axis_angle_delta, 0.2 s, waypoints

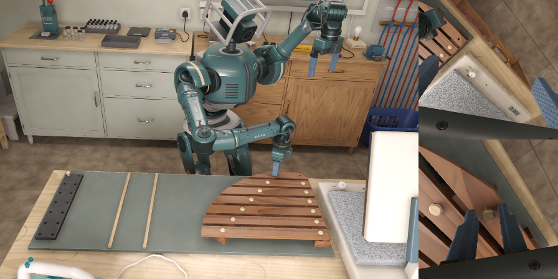R 439 -66 77, 0 0 -100, -54 84 0, 25. L 414 117 451, 1 0 -100, 0 100 0, 110. Base. Camera 1175 -984 952, -66 52 -55, 59 81 5

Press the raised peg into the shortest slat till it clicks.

right position: 0.4 -0.6 1.0; rotation: -0.36 0.93 -0.05 0.1
left position: 0.0 0.0 0.0
base: 0.0 0.0 0.0
